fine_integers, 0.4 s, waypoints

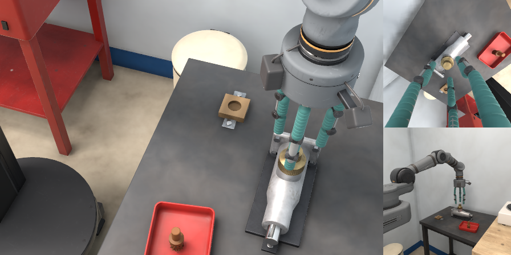R 690 -13 142, -1 0 -100, -7 -100 0, 62. Camera 687 -506 792, -19 57 -80, 95 31 0
69038,-1251,14184,31360,-1027,-83,6152

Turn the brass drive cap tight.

69045,-1234,20438,31351,-1027,-94,6154
